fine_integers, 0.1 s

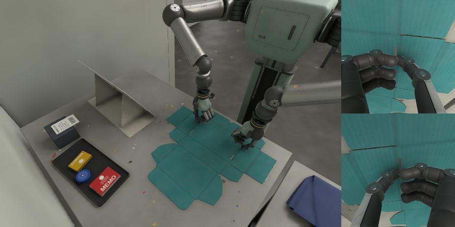R 479 -132 822, 10 8 -99, 2 100 8, 0, tips 0 -3 147, 23 11 108, 0 12 109, -23 11 108. L 480 116 822, 9 -11 -99, 3 99 -10, 0, tips 0 2 146, 23 -11 108, 0 -11 108, -23 -11 108. Base. Camera 1096 234 1583, -52 -48 -71, -66 75 -3
47860,-13198,82192,350,30355,1265,0,0,-278,14662,2303,1120,10845,0,1164,10864,-2303,1120,10845,47996,11625,82163,367,30406,-1606,0,0,240,14614,2303,-1054,10815,0,-1133,10844,-2303,-1056,10815,0,0,0

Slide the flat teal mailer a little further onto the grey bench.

48096,-12905,81917,351,30308,1373,0,0,227,14448,2303,1132,10861,0,1233,10929,-2303,1132,10861,48128,11223,82006,382,30369,-1727,0,0,-506,14315,2303,-1066,10808,0,-1132,10871,-2303,-1066,10807,-2,-20,-3
